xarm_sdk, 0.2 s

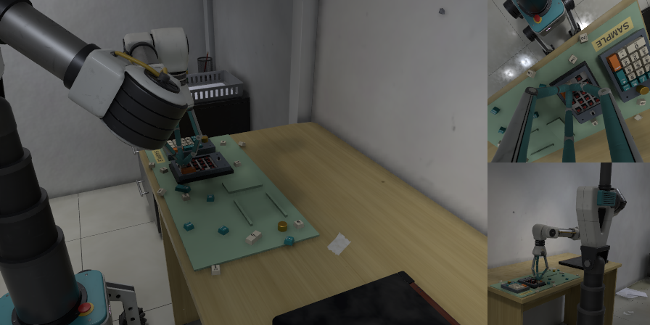R 408 -46 51, 0 0 -100, 89 45 0, 0, tips 0 -4 200, 5 4 200, -5 4 200. Base. Camera 222 -960 528, 32 82 -47, 93 -37 -2
arm.set_servo_cartesian([407.9, -45.8, 51.5, -180.0, 0.1, 116.6])
arm.set_gripper_position(0)
arm.move_thumb(0.0, -4.4, 199.9)
arm.move_index(5.0, 3.5, 200.0)
arm.move_middle(-5.1, 3.6, 199.9)
base.move(0.0, 0.0, 0.0)

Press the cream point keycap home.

arm.set_servo_cartesian([406.9, -44.4, 43.6, -180.0, 0.0, 116.6])
arm.move_thumb(0.0, 1.9, 197.6)
arm.move_index(-1.5, -1.2, 197.3)
arm.move_middle(1.1, -0.3, 197.2)
base.move(0.2, -0.1, 0.0)
